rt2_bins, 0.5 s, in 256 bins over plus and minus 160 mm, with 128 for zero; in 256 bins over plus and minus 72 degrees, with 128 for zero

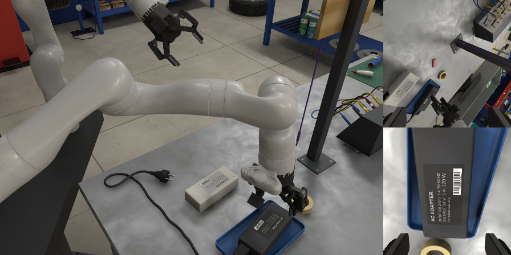R 748 -152 89, 16 8 -98, -74 67 -7, 81. L 530 183 324, 68 -31 -66, 72 13 68, 85. Camera 549 -684 730, -1 79 -61, 100 1 0

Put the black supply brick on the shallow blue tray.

0 105 122 171 134 106 128 0 128 128 128 128 128 128 1
